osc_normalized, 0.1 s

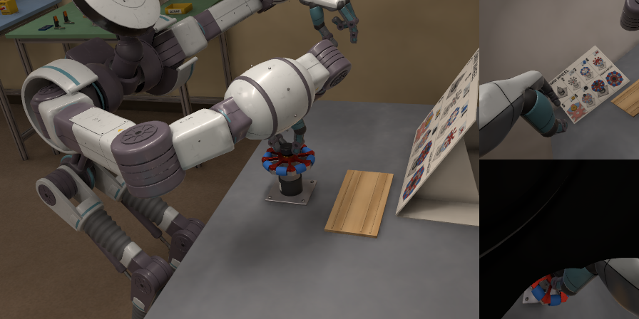R 614 13 140, 0 -1 -100, -97 22 -1, 28, tips 22 33 153, 34 80 154, 9 81 154. L 640 329 301, 32 6 -94, -95 0 -32, 22, tips 21 -29 153, 22 -87 155, 9 -55 92. Camera 1196 -1034 815, -49 71 -50, 85 51 -13

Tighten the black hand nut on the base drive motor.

[0.000, 0.000, 0.000, 0.004, -0.006, -0.299, 0.80, 0.000, 0.000, 0.000, 0.000, -0.009, -0.001, 0.000, -0.008, -0.001, 0.000, 0.001, 0.000, 0.000, 0.000, 0.000, 0.63, 0.000, 0.000, 0.000, 0.000, 0.000, 0.000, 0.000, 0.000, 0.000]
